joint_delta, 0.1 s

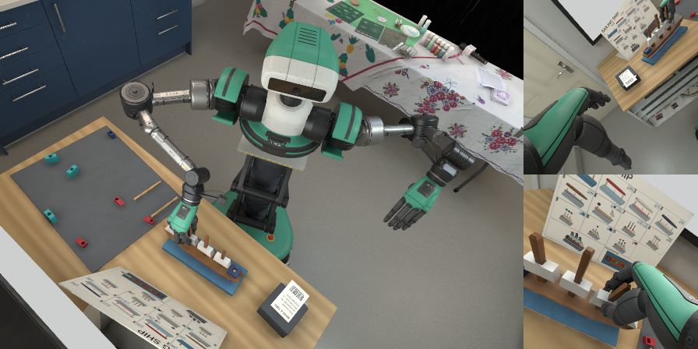R joints 99 64 -100 127 49 -70 92, 488 -179 129, 5 17 -98, 96 -29 0, 14, tips 14 30 124, 24 59 126, 6 60 125, -10 43 56, -22 42 51. L joints 92 118 -50 120 124 -84 -18, 297 412 364, 0 0 -100, -87 49 1, 96, tips 15 12 123, 21 -106 124, 4 -106 125, -13 -107 122, -28 -104 102. Torso joints 244. Base. Camera 894 -8 1146, -59 -1 -81, -25 95 17

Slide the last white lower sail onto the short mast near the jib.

R500500499500500500500503t500499500i500503500m500503500r500500500l501500500 B500500500
